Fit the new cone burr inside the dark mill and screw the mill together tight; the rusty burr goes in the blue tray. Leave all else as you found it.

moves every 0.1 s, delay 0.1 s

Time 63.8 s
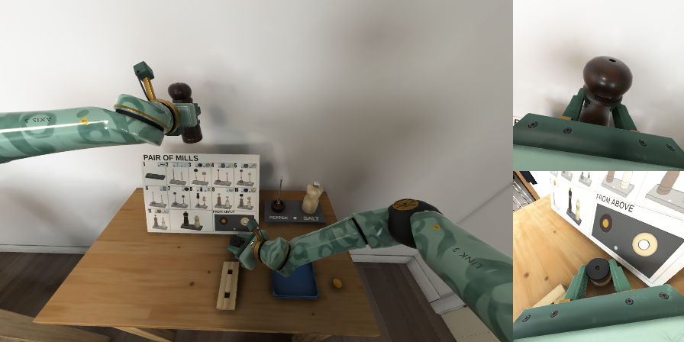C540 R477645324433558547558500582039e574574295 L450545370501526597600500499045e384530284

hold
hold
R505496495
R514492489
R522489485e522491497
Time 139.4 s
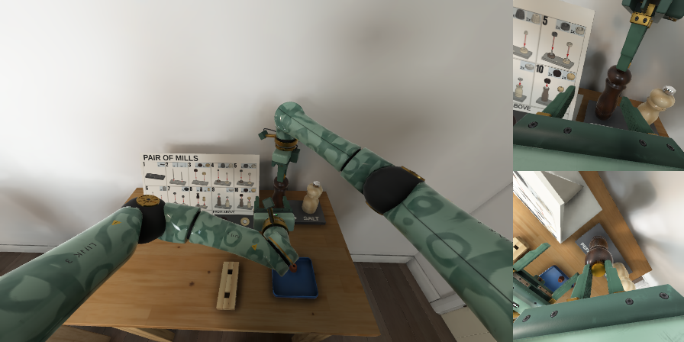C540 R520603361500600499541501591024e560558302 L510612346501526596600500499082e442574298

R500499499501525500500
R500499499501546499500
R500499500501557499500e503491502
R500499500501559499500
R501499500501560500500
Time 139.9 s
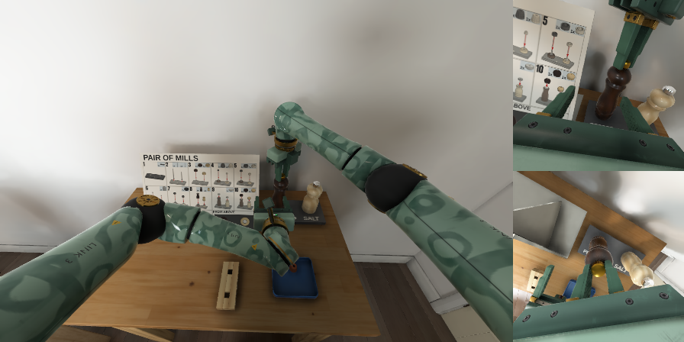C540 R519603361500600500584500554024e561557303 L510612346501526596600500499082e442574298

R501499500501560500500
R500499499501560499500
R500499499501559499500
R500499500501559499500
R501499500500560500500
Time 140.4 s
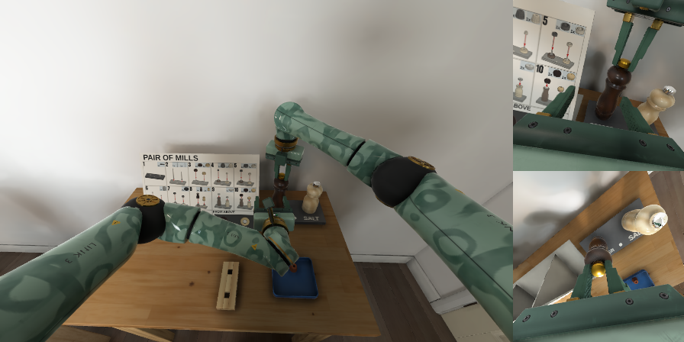C540 R519603361500600500586500450024e563553303 L510612346501526596600500499082e442574298

R500499499500560500500e501490501
R500499499501559500500
R500499499501559500500
R500499500501560500500
R500499500501560500500
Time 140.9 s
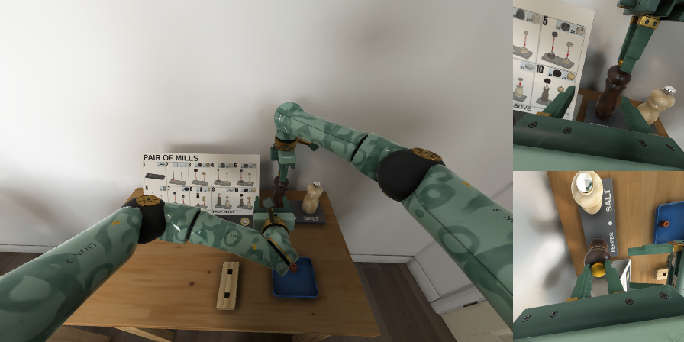C540 R520603361500600500494500400024e564549303 L510612346500526596600500500082e442574298

R500499500501559500500
R500499500501559500500e500489501
R500499500501559499500
R500499500501560499500
R500499500501560500500
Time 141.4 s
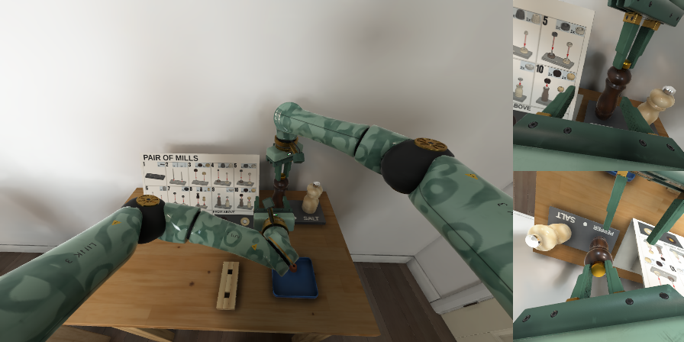C540 R519603361500600500408500460024e563545304 L510612346501526596600500499082e442574298

R501499499501560500500
R501499499501560500500
R500499500501559500500e498488500
R500499500500559500500
R500499500500560500500
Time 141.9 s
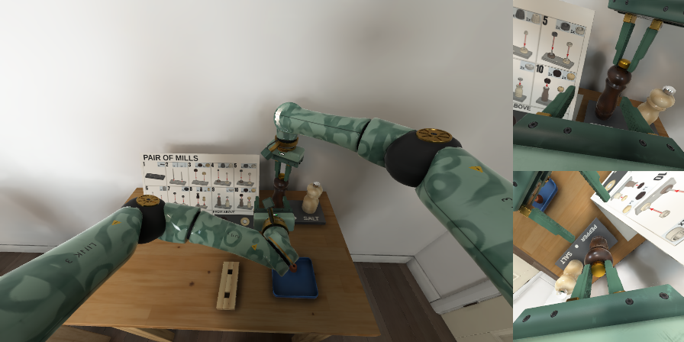C540 R520603361500600500423500564024e563540304 L510612346501526596600500499082e442574298

R500499499501556500500
R500499499501535500500
R500499500501513500500
hold
hold
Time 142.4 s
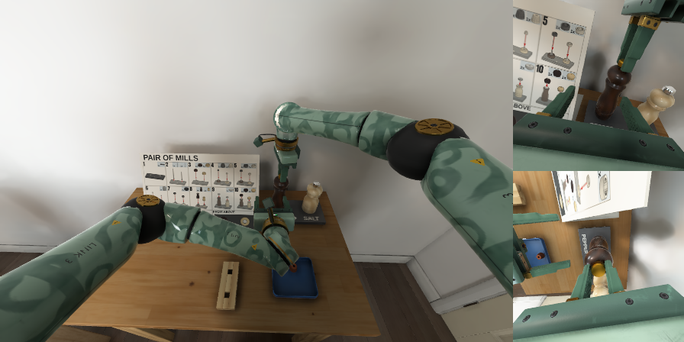C540 R520603361500600500488500599024e562537304 L510612346501526596600500499082e442574298

hold
hold
R500499500500500500510
R500499500500500500509
hold
R500499499
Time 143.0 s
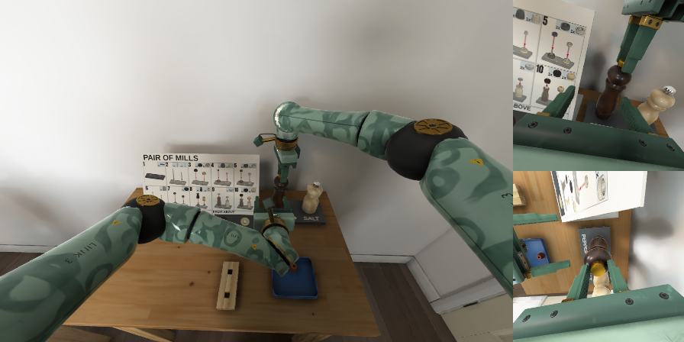C540 R520603361500600499488501599033e562537304 L510612346501526596600500499082e442574298

R500499499500487500500
R500499499500463500500
R500500499500446500500
R500500500500441500500e502507500
R500500500499441500500
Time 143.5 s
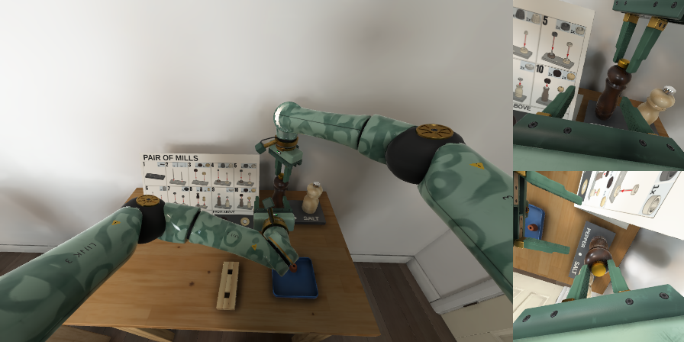C540 R520603361500600500436500577033e563539304 L510612346501526596600500499082e442574298

R499500499499441500500
R500500499499440500500
R500499499500440500500
R500500499500441500500
R500500499499441500500
